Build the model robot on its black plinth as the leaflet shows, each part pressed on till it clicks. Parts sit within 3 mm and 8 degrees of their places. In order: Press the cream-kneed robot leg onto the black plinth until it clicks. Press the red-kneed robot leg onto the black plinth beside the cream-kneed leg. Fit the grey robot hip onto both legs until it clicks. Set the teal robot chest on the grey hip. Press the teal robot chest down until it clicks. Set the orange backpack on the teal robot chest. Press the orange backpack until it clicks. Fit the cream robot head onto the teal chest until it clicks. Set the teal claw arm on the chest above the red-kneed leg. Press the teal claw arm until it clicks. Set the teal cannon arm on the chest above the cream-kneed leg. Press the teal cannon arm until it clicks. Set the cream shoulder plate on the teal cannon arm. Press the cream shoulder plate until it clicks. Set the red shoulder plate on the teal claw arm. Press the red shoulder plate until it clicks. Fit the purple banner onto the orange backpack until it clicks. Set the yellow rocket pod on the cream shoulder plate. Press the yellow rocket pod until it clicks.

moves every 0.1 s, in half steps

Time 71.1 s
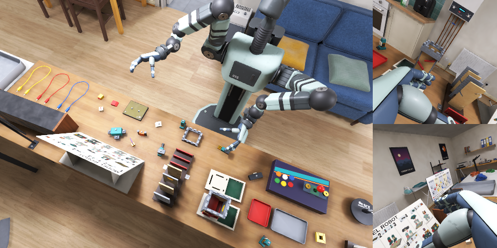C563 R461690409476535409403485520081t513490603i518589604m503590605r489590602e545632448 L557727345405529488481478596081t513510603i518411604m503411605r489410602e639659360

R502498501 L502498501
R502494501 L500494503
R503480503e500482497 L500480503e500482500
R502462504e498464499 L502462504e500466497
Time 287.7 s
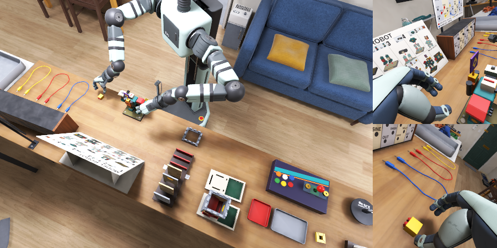C563 R384770441485595474413500550047t513510605i520569605m505569605r492534555e424678483 L457736393464581546579500561026t513480604i520441605m505442605r492466555e563683383

L508504507498502499500
R499498502500500500500
R500498503
hold
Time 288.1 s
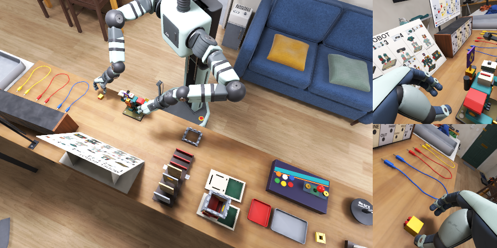C563 R384771441484595474414500551047t513510605i520569605m505569605r492534555e424679482 L459738394466582547581500559026t513480604i520441605m505442605r492466555e564684384

hold
R502498501
L499498504
R503498503
hold
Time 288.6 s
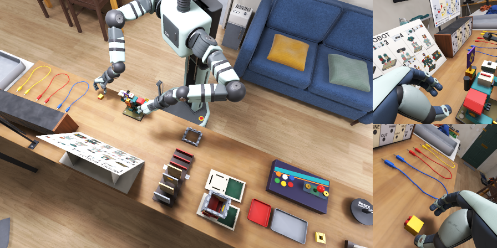C563 R385771441484595474414500551047t513510605i520569605m505569605r492534555e425679482 L459738394466582547581500559026t513480604i520441605m505442605r492466555e564684384

R500498503
hold
R497506503
R494516500
R491528498
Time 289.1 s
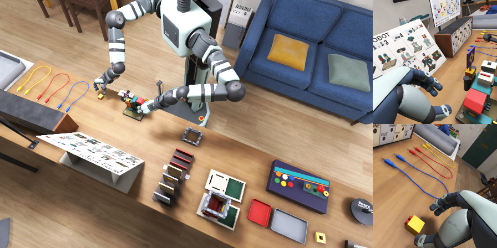C563 R384773441484595474414500551047t513510605i520569605m505569605r492534555e425680482 L459738394466582547581500559026t513480604i520441605m505442605r492466555e564684384

R489536498
R489536498500502500500
R493530496
R495522496
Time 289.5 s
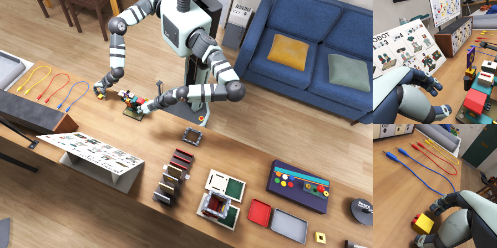C563 R382780440484595474415500552047t513510605i520569605m505569605r492534555e426688480 L458738394466582547581500559026t513480604i520441605m505442605r492466555e564684384

R496516499
R499510502
hold
hold
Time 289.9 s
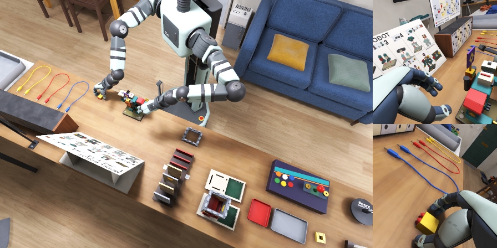C563 R381783439484595474415500552047t513510605i520569605m505569605r492534555e427691480 L459738394466582547581500559026t513480604i520441605m505442605r492466555e564684384

hold
Rt500503500i500497500m500496500
Rt500505500i500495500m500495500
Ri500495500m500495500
Rt500504500i500495500m500495500
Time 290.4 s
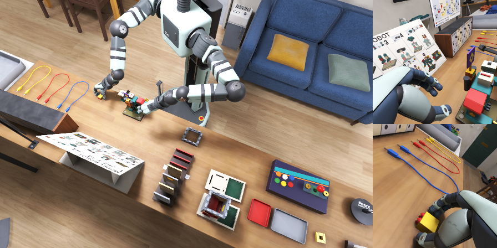C563 R381783439484595474415500552038t513514605i520564605m505564605r492534555e427691480 L459738394466582547581500559026t513480604i520441605m505442605r492466555e564684384

Rt500504500i500495500m500495500
Rt500504500i500495500m500495500
Rt500504500i500495500m500495500
Rt500505500i500495500m500495500
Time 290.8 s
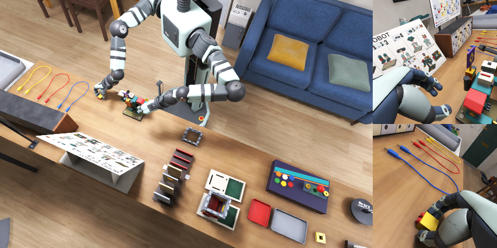C563 R381783439484595474415500552027t513518605i520558605m505558605r492534555e427691480 L459738394466582547581500559026t513480604i520441605m505442605r492466555e564684384

Rt500505500i500495500m500495500
Rt500505500i500495500m500495500
Rt500501500i500495500m500495500
Rt500506498i500497499m500498499
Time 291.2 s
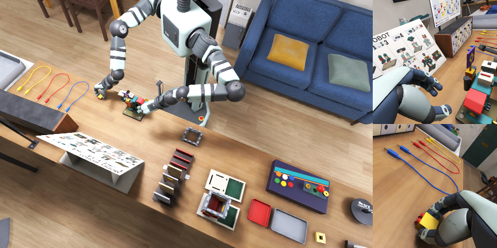C563 R381783439484595474415500552022t513520605i520553606m505554606r492534555e427691480 L459738394466582547581500559026t513480604i520441605m505442605r492466555e564684384

Rt501517495i499494498m500494497r500500498
Rt502526491i498490496m499491495
R502486501t503526491i498489496m499489495r500500498
R500462503i498487496m499488495r500500498
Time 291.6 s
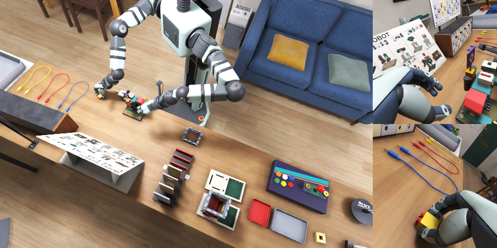C563 R381781439484595474415500552019t513523604i520554605m505554605r492534553e427690480 L458738394466582547581500559026t513480604i520441605m505442605r492466555e564684384

R502440504500492500500t503525491r500500498
R506426502500480500500r500500498
R509424502500470500500r500500498
R511434502498464499500
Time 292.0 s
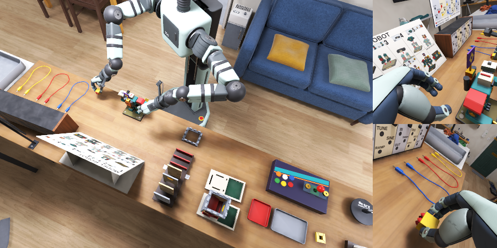C563 R383766439488595472407500537019t513523604i520554606m505554605r492534550e423675484 L459738394466582547581500559026t513480604i520441605m505442605r492466555e564684384

R513442500500462497500i498487495r500500498
R513444500501462498500
R513444500500462500500e485448545
R513444500498462499500r500501498
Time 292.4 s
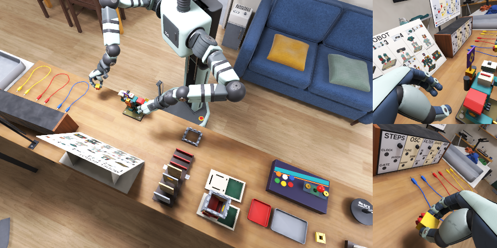C563 R386754438497595470400500509019t513523604i519554605m505554605r492534549e420661494 L459738394466582547581500559026t513480604i520441605m505442605r492466555e564684384

R511444499498462499500
R511444499500462500500
R513444500500462500500
R511444499498462499500r500501499
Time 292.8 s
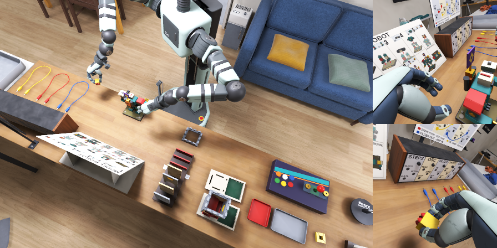C563 R388743437505595470401500483019t513523604i519554605m505554605r492535547e418650505 L459738394466582547581500559026t513480604i520441605m505442605r492466555e564684384

R511444499498462499500
R511446499500462500500
R511444499500460500500
R511444499500460500500
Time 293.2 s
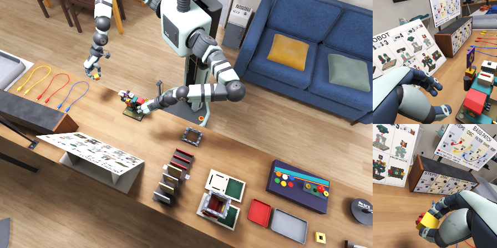C563 R391729436514595474412500452019t513523604i519554605m505554605r492536546e418643516 L459738394466582547581500559026t513480604i520441605m505442605r492466555e564684384

R511444499498462499500
R513444498500462497500
R511450499500466500500
R508460499500474500500
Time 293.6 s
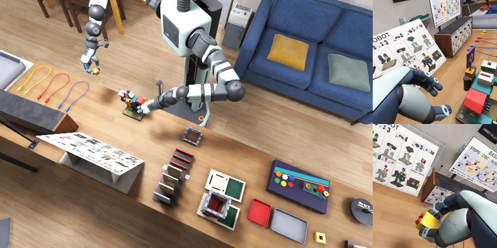C563 R394719436520595478426500432019t513523604i519554605m505554605r492536546e418640524 L459738394466582547581500559026t513480604i520441605m505442605r492466555e564684384

R506476502500484500500
R503488503
hold
R500500503498500499500t502525491
